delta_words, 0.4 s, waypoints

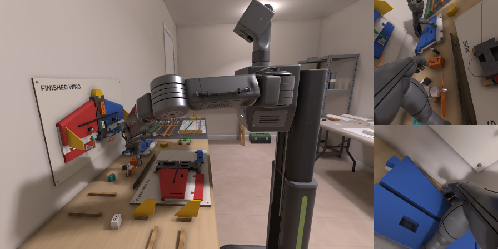R -313 401 1120, 10 99 -3, -97 10 20, 81, tips 13 -19 99, 18 98 99, 4 96 101, -10 94 99, -24 90 84. L -232 337 769, 0 100 0, 35 0 -94, 81, tips 13 31 89, 17 -110 90, 3 -110 91, -11 -111 89, -26 -104 71. Base. Camera 426, -1 23 97, 100 3 0

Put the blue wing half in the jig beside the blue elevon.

R right 5 up 30 near 5 tipaway 1t499501500i500497502m500499500r500501499l500499501 L left 1t500500500i500500500m500500501r500500500l500500500 B500500500
